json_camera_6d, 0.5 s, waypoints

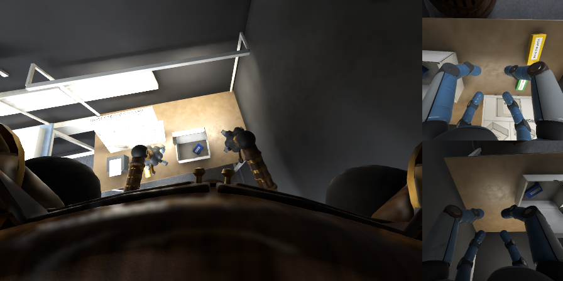R 126 -5 926, -6 -1 100, -81 -58 -6, 60, tips 0 -40 179, 40 0 179, 0 39 179, -39 0 179. L -364 120 1063, 0 21 98, -53 83 -18, 77, tips 0 49 178, 48 0 178, 0 -48 178, -49 0 178. Base. Head 2 69. Camera 1131, 0 -36 -93
{"right": {"position": [0.126, -0.005, 0.926], "rotation": [-0.581, 0.813, -0.026, -0.811, -0.582, -0.060], "gripper": 0.060, "thumb": [0.000, -0.040, 0.179], "index": [0.040, 0.000, 0.179], "middle": [0.000, 0.039, 0.179], "ring": [-0.039, 0.000, 0.179]}, "left": {"position": [-0.364, 0.120, 1.063], "rotation": [0.851, 0.514, -0.109, -0.525, 0.833, -0.176], "gripper": 0.077, "thumb": [0.000, 0.049, 0.178], "index": [0.048, 0.000, 0.178], "middle": [0.000, -0.048, 0.178], "ring": [-0.049, 0.000, 0.178]}, "base": [0.000, 0.000, 0.000], "head": [0.028, 1.199]}

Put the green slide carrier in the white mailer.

{"right": {"position": [0.126, -0.006, 0.927], "rotation": [-0.581, 0.813, -0.027, -0.811, -0.582, -0.061], "gripper": 0.060, "thumb": [0.000, -0.039, 0.179], "index": [0.039, 0.000, 0.179], "middle": [0.000, 0.040, 0.179], "ring": [-0.039, 0.000, 0.178]}, "left": {"position": [-0.484, 0.093, 1.097], "rotation": [0.863, 0.496, -0.101, -0.505, 0.833, -0.226], "gripper": 0.078, "thumb": [0.000, 0.049, 0.179], "index": [0.049, 0.000, 0.179], "middle": [0.000, -0.049, 0.179], "ring": [-0.049, 0.000, 0.179]}, "base": [0.000, 0.000, 0.000], "head": [0.026, 1.198]}
